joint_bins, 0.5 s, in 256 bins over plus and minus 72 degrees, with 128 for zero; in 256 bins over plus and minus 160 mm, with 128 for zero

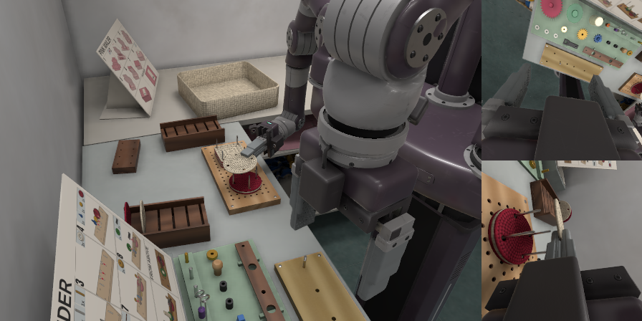R joints 110 70 67 42 -129 -85 -86, 178 -374 108, 94 31 -11, 12 -1 99, 4. L joints 1 9 16 100 0 54 -1, 429 198 420, 0 0 -100, 0 -100 0, 94. Torso joints 865. Base. Camera 651 378 718, -42 -70 -58, -86 51 1

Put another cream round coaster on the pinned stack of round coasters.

132 141 120 120 124 121 127 0 128 128 128 128 128 128 128 255 128 128 128 128
